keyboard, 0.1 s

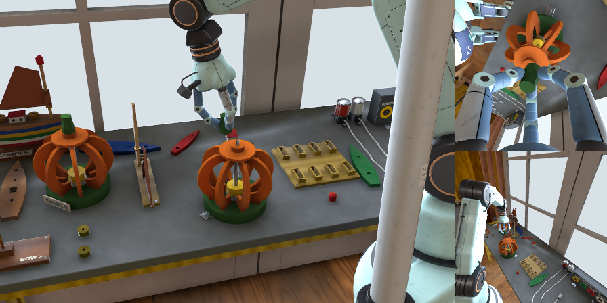R 8 497 877, 26 97 -2, -40 13 91, 21, tips 0 -19 146, 16 9 146, -14 9 146. Base. Camera 737, 2 55 83, 100 -3 0

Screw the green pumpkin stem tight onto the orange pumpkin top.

> d5 f7 w1 x15 thumb 0 -2 1 index 2 2 2 middle -3 1 2
